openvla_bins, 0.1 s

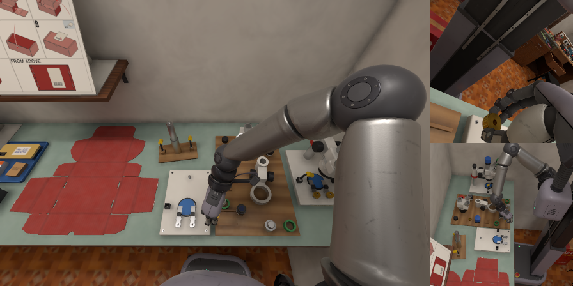R 2 215 543, 1 59 81, -44 73 -53, 15, tips 13 25 104, 21 53 105, 5 53 105, -8 36 47. Base. Camera 683, 0 -59 -81

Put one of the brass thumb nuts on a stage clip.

119 130 130 128 119 117 2 128 128 128 128 128 128 128 128 128 128 128 128 128 128 128
